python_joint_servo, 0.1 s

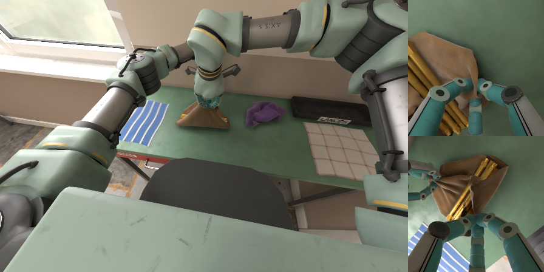R joints 108 6 -97 101 -118 98 59, 470 61 899, 25 3 -97, -96 -11 -26, 0, tips 0 -7 147, 7 3 149, -2 4 148. L joints 87 9 -88 45 -126 116 4, 619 104 786, -15 -2 -99, 98 11 -15, 0, tips 0 6 147, 7 -6 148, -7 -5 147. Torso joints 225. Base. Head 10 56. Camera 97 13 1248, 55 10 -83, 17 -99 0
right.servo_j([1.888, 0.101, -1.693, 1.762, -2.060, 1.702, 1.026])
right.gripper.move(0.000)
right.move_thumb(0.000, -0.007, 0.147)
right.move_index(0.007, 0.003, 0.149)
right.move_middle(-0.002, 0.004, 0.148)
left.servo_j([1.516, 0.160, -1.538, 0.781, -2.204, 2.030, 0.062])
left.gripper.move(0.000)
left.move_thumb(0.000, 0.006, 0.147)
left.move_index(0.007, -0.006, 0.148)
left.move_middle(-0.007, -0.005, 0.147)
torso.move(0.225)
base.move(0.000, 0.000, 0.000)
head.move(0.173, 0.976)

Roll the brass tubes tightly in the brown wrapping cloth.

right.servo_j([1.894, 0.099, -1.691, 1.747, -2.054, 1.703, 1.012])
right.gripper.move(0.052)
right.move_thumb(0.000, 0.025, 0.123)
right.move_index(-0.034, -0.019, 0.108)
right.move_middle(0.034, -0.019, 0.108)
left.servo_j([1.539, 0.134, -1.570, 0.716, -2.178, 2.101, -0.012])
left.gripper.move(0.045)
left.move_thumb(0.000, -0.025, 0.124)
left.move_index(-0.030, 0.018, 0.111)
left.move_middle(0.027, 0.016, 0.113)
